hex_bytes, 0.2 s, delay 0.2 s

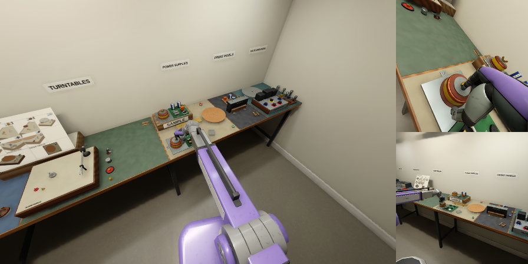R -136 761 646, 0 100 0, -83 0 56, 23, tips 15 19 122, 14 79 123, 6 36 87, -9 31 78, -19 32 70. Base. Camera 836, 0 72 70, 100 0 0

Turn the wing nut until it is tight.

685851809815810723C3C80080080080C803800800800800800800800800800800800800800
